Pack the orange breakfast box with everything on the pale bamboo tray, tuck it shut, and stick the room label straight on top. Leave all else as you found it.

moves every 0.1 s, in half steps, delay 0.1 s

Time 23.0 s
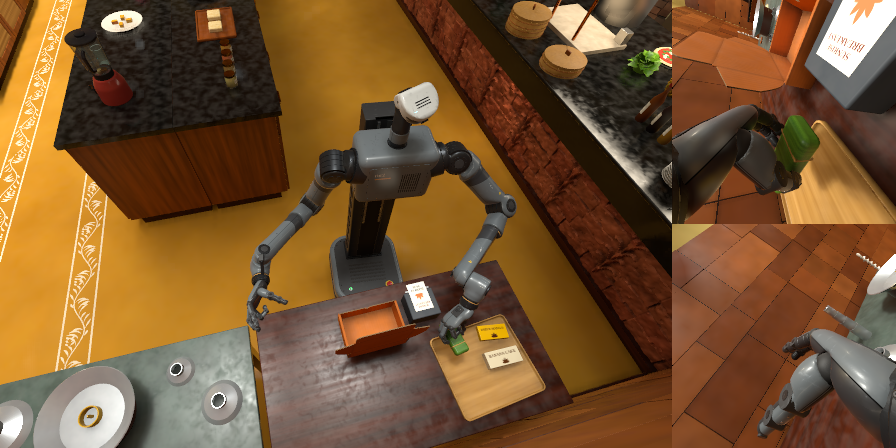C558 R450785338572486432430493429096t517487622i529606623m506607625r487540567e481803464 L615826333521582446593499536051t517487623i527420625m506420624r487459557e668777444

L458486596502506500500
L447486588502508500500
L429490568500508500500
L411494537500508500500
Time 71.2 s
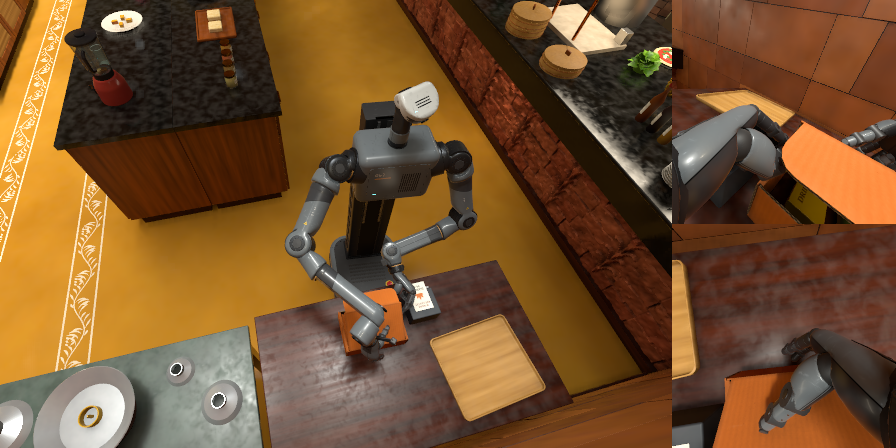C558 R549825323551570549476567429095t517491623i529602625m506602625r487540567e475761390 L567826357468553422412514545005t519464624i525438627m506446625r486458557e638799445

R489510507498506500500 Lt500499500i500502500m500501500
R484516512496508500500 L498502500t500501500i500499500m500499500
R488514515 Lt500501500i500499500m500498500
R494508513 L500500500t500502500i500498500m500497500
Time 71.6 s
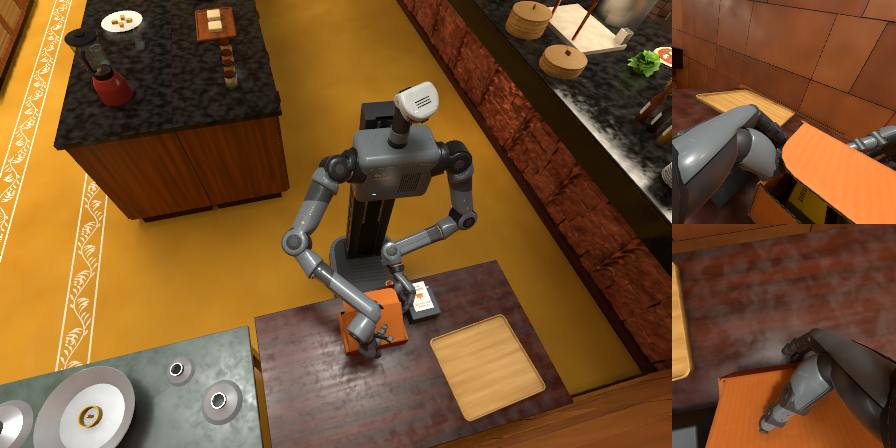C558 R546827325553571546473565429095t517491623i529602625m506602625r487540567e472762392 L567826357468554422412514545008t519465624i525436627m506445625r486458557e638799445

R499504506 L502500500t500503500i500498500m500497500
L502500500t499507500i501493498m500492500r500501502
L502498502t499512500i501490498m500487500r500501505
L501496506500502500500t499516500i501489498m500484500r500501505
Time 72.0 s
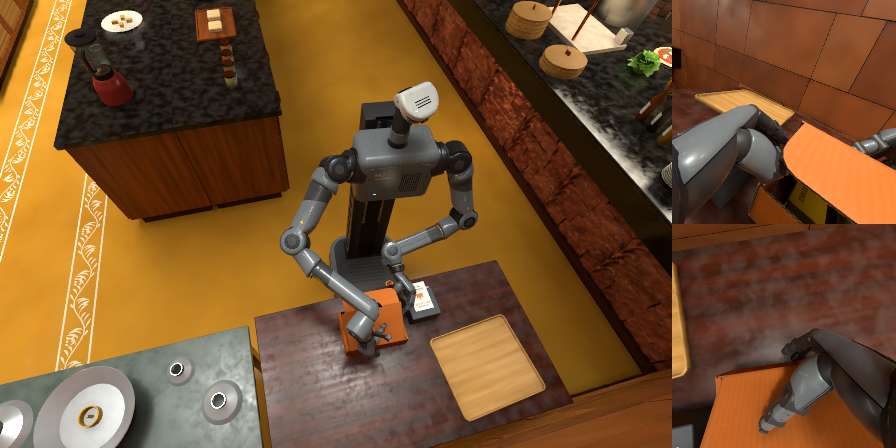C558 R546827326553571546473565429095t517491623i529602625m506602625r487540566e471762393 L567826357467554422412513546022t518472624i526430626m506437625r487458559e639799445

L504492513500506500500t499518500i501488499m500482500r500501506
L509488523500512500500i501490499m500486499r500501505
L522478537500524500500t499506500i501494500r500501504
L541468541500532500500m500497500
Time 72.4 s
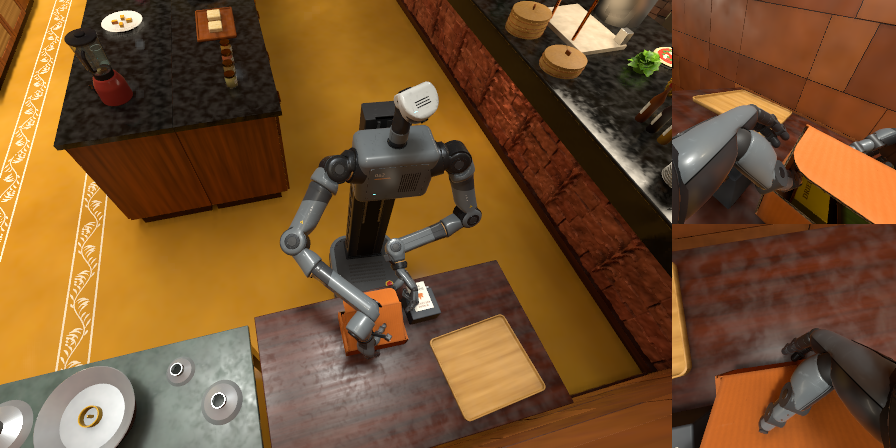C558 R546827325553571546473565429095t517491623i529602625m506602625r487540566e471762393 L569823362460554426417513555054t517489624i527418625m506418624r487460565e647796449

L566460524500536500500r500500501e610440556
Rr500500501 L568448506498536498500r500500501e597438562
L531424496497530490500
L483412490494524481500
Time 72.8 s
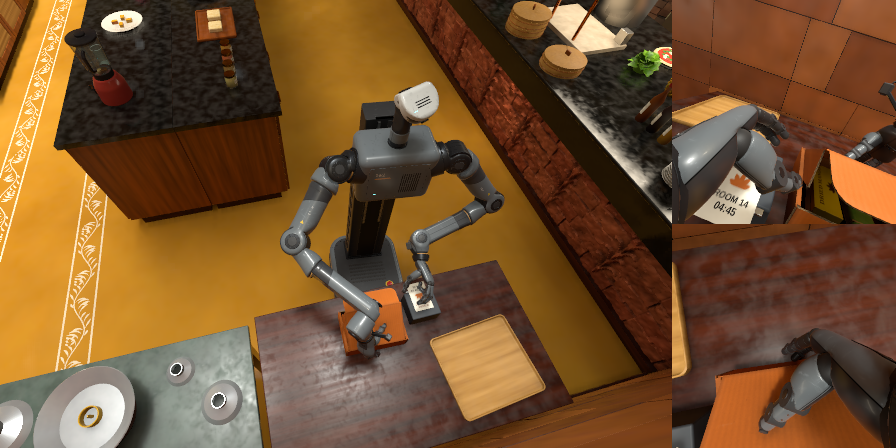C558 R546827326553572546473565429095t517491623i529602625m506602625r487540567e471762393 L580814366445555437432515572055t517489624i527417625m506418625r487460566e664786457

L439422488493520477500
R498504502 L412448497495516475500e458522432
Rr500501500 L398482508495514477500e438532432
L393510515495514477500e428536445
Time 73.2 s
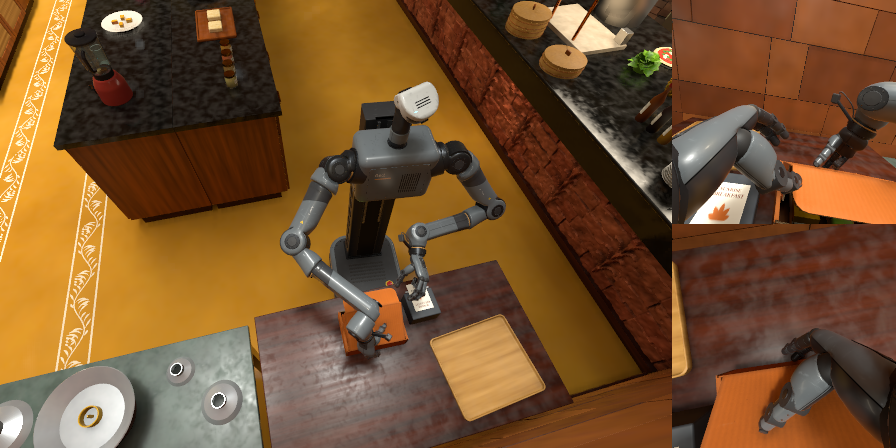C558 R546827326553571546473565429095t517491623i529602625m506602625r487540567e471762393 L566799365446561442447528580055t517489624i527417625m506418625r487460567e662785448

L391522519493514479500e419536452
L391522519493514479500e417530454
L391524519494514479500e417524458
L399522516496512481500e420516464
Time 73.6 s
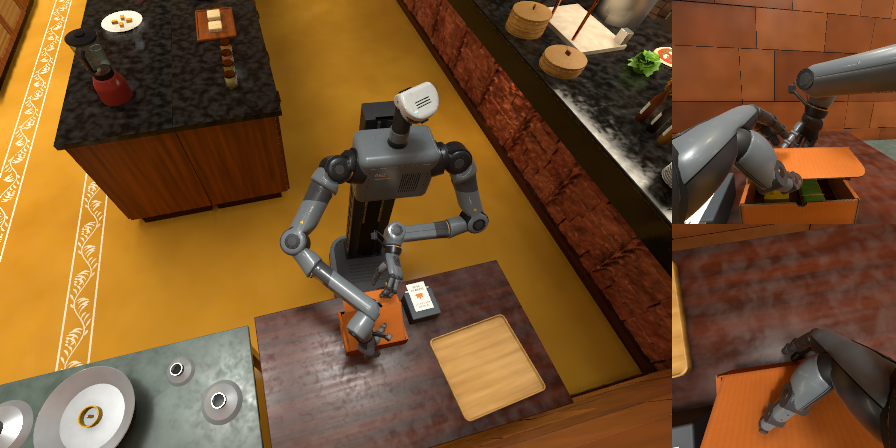C558 R546827326553572546473565429095t517491623i529602625m506602625r487540567e471763393 L543804369451567444460540583055t517489624i527417625m506418625r487460567e645793437

L424518513498510486500
L450510510499508490500
L477506505
hold
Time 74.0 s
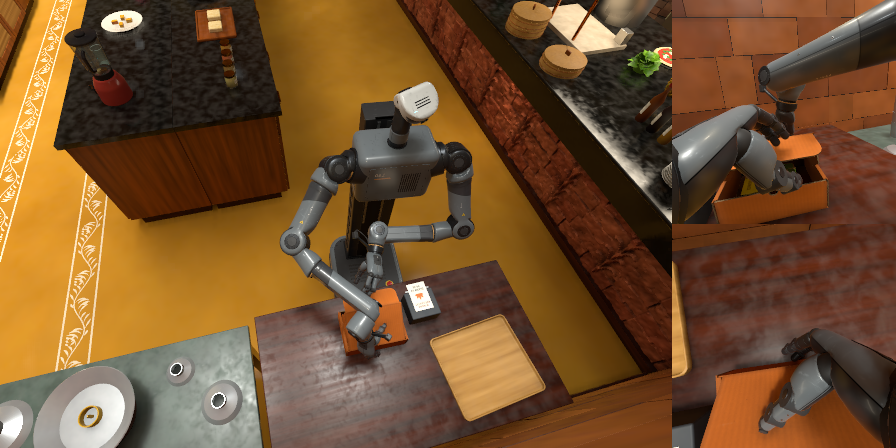C558 R546827326553572546473565429095t517491623i529602625m506602625r487541567e471762393 L528808372455571446470545584055t517489624i527417625m506418625r487460567e631796431

Rr500500501
hold
hold
R500502504 L500516504
R500502504498500498500 L499532508500498498500
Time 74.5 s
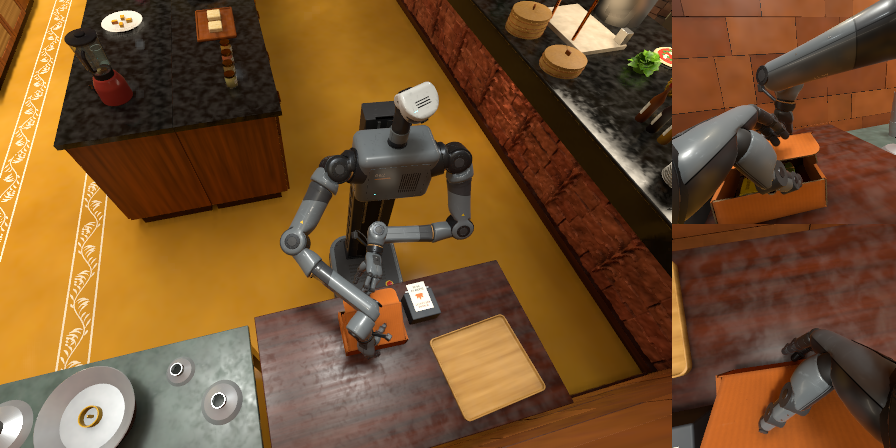C558 R546827326553572546473565429095t517491623i529602625m506602625r487540567e471762393 L528808371454571446470545584055t517489624i527417625m506418625r487460567e631796431

R500504504 L499536506
L500530502
L500530496e502498496
L501528492
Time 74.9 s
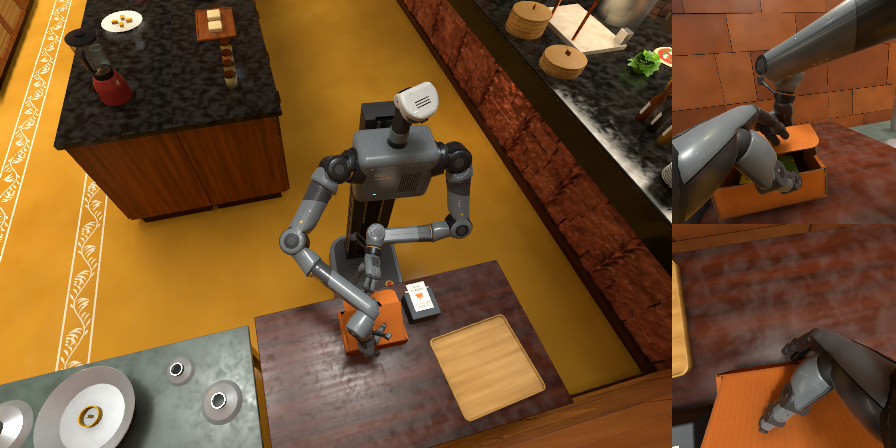C558 R546827326553572545474565428095t517491623i529602625m506602625r487540567e470763393 L528815372455571446470545584055t517489624i527417625m506417625r487460567e630796433

L501528490
Rr500500499 L503530488
L504528480
L505526472m500499500
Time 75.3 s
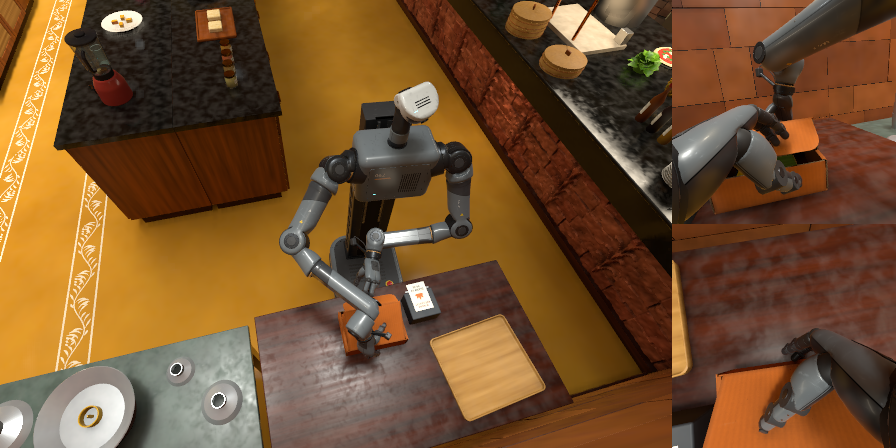C558 R546827326553572545474565428095t517491623i529602625m506602625r487540567e470763393 L528820371455571446470545584054t517489624i527417625m506418624r487460567e630797433

L506522465m500498500
L507514463m500497500
L506510470
L504506484m500495501
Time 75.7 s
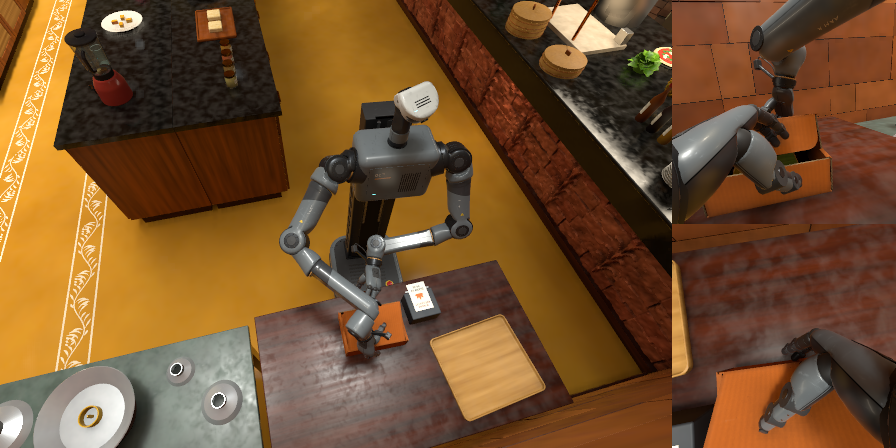C558 R546827326553572545474564428095t517491623i529602625m506604625r487540567e470763393 L529824365455571445470546584053t517489624i527417625m506421624r487460567e630796432

Rm500498500 Lm500494501
R500504502500502500500 Lm500494501
Rr500500501 Lm500494501
Rm500498500 Lm500493501
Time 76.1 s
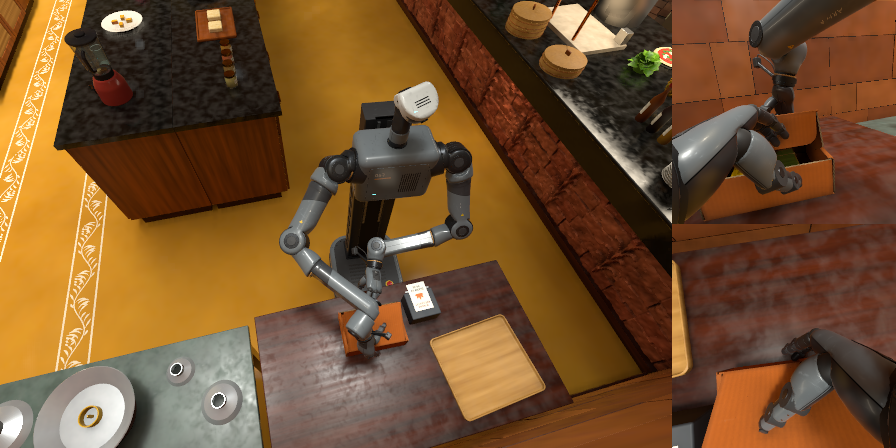C558 R546827326553572545474564428095t517491623i529602625m506603625r487540566e470763393 L530825364455571445470546584054t517489624i527417625m506420624r487460567e630796431

R500504502500502500500
R500506502486502496500 L503506494500502500500e505494493
R498508504473502493500 L503510494e505494493
R497510510471502492500 L502518502e502500500
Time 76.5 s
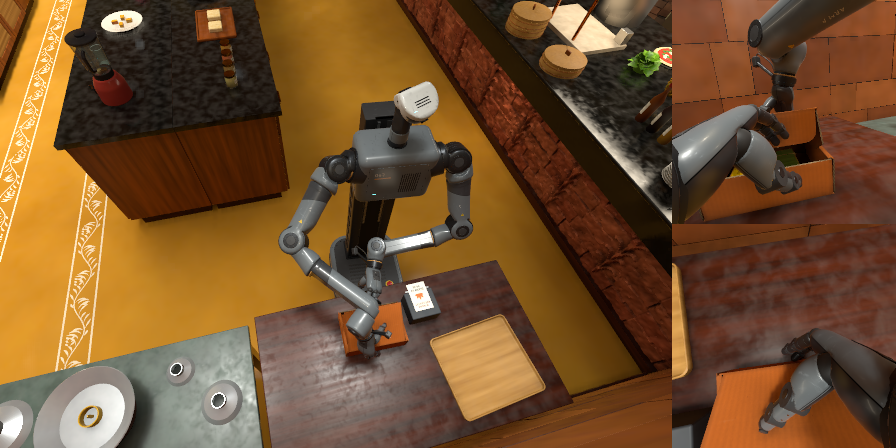C558 R546827326554574541474561425095t517490623i529602625m506602625r487540567e468763395 L530825363455571445471546584055t517489624i527417625m506417625r487460567e630795431

R498510514472502495500m500501500 L499526510
R500512514474502495500t497503501 L499530510m500495500
R500514514474500495500 L499526512
R500514514476500495500t496503501 L498518520
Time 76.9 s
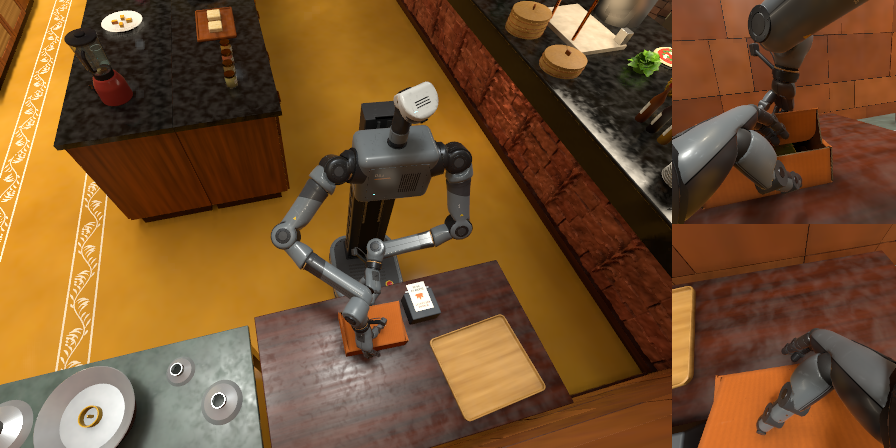C558 R545828326557578525475546415096t519489623i529602625m506602625r487540567e461765401 L529831365455571446471546584055t517489624i527417625m506417625r487460567e630796432

R500516514478500495500 L496506530
R500518516476500495500t495503501 L503492543
R500518516474502495500 L516482550e526500517
R500518514474502495500t496503500r500500499 L541474545m500501500e548492516
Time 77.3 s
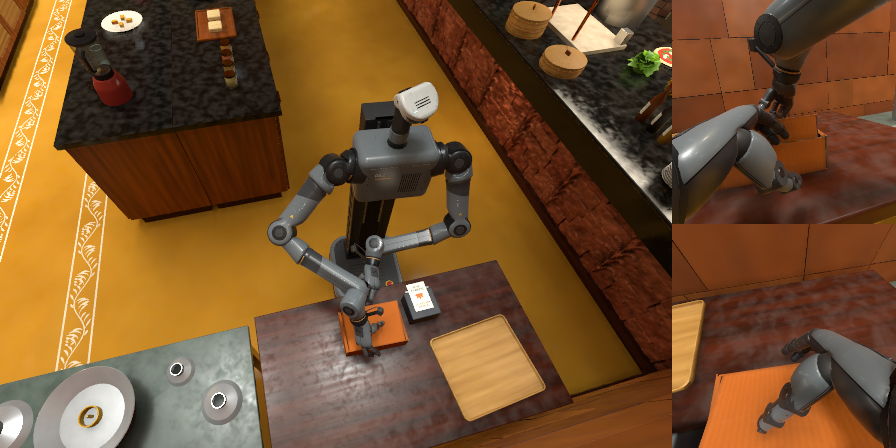C558 R545829328559580512477531408095t518491623i529602625m506602625r487540568e457769407 L529832372455571446471546584057t517489624i527417625m506414625r487460567e630798435

R499518512477502493500 L560464534m500504500e567484516
R499518510481502494500t498501500 L572460519e577476515
R499518510487502494500t499500500 L571460509e575470513
R499514508493500495500r500499499 L546474502
